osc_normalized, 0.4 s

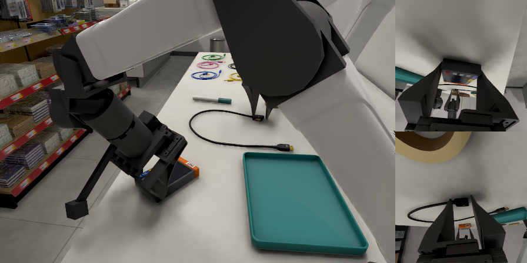R 253 -233 15, 16 45 -88, -94 35 1, 37. L 447 136 17, -28 -47 -84, 85 -52 0, 70. Camera 269 490 347, 20 -85 -49, -97 -23 0

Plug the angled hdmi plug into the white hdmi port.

[0.012, 0.000, 0.002, 0.001, -0.018, -0.008, 0.54, 0.000, 0.000, 0.000, 0.000, 0.000, 0.000, -0.59]
